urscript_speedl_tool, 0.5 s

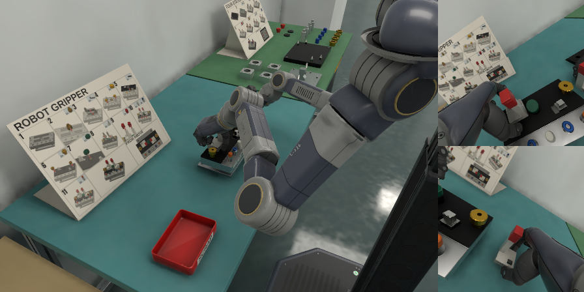R 89 686 981, -10 99 -14, -89 -3 45, 38, tips 15 19 124, 24 73 125, 6 72 125, -10 42 56, -22 42 51. L -12 609 789, 6 99 13, 89 0 -45, 50, tips 15 -15 124, 24 -79 125, 7 -79 125, -10 -40 66, -21 -39 59. Base. Camera 701, 0 62 79, 100 -1 0

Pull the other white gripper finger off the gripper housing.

speedl(in_tool([0.000, 0.000, 0.000, 0.00, 0.00, 0.00]), a=5) # right
rq_move(108) # right
set_thumb([0.000, -0.012, 0.000]) # right
set_index([0.000, 0.008, 0.000]) # right
set_middle([0.000, 0.012, 0.000]) # right
set_ring([0.000, -0.001, 0.012]) # right
set_little([0.002, -0.009, 0.014]) # right
speedl(in_tool([0.000, 0.000, 0.000, 0.00, 0.00, 0.00]), a=5) # left
rq_move(168) # left
set_thumb([0.000, -0.017, 0.000]) # left
set_index([0.000, 0.019, 0.000]) # left
set_middle([-0.001, 0.019, 0.000]) # left
set_ring([0.000, 0.000, 0.000]) # left
set_little([0.000, 0.000, 0.000]) # left
set_base([0.000, 0.000, 0.000])
